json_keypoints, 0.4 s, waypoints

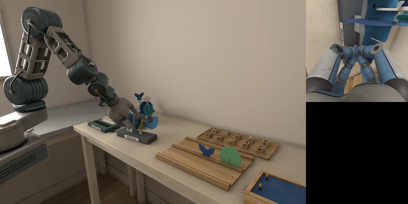R 435 -298 79, 58 -18 -80, 36 -82 45, 3, tips 0 -10 157, 13 0 158, 0 12 158, -13 0 157. Base. Camera -316 -695 383, 91 35 -24, 35 -94 -6
{"arm": {"points": [365.6, -276.8, 174.2, 430.9, -288.9, 73.6, 439.1, -307.4, 83.8], "thumb": [0.0, -9.6, 157.0], "index": [13.2, 0.0, 157.8], "middle": [0.0, 12.1, 157.8], "ring": [-12.9, 0.0, 156.6]}, "base": [0.0, 0.0, 0.000]}

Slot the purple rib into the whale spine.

{"arm": {"points": [363.8, -276.6, 174.0, 425.7, -280.8, 69.2, 440.9, -315.1, 87.9], "thumb": [0.0, -24.0, 157.5], "index": [20.4, 0.0, 157.3], "middle": [0.0, 20.3, 157.2], "ring": [-25.1, 0.0, 157.1]}}
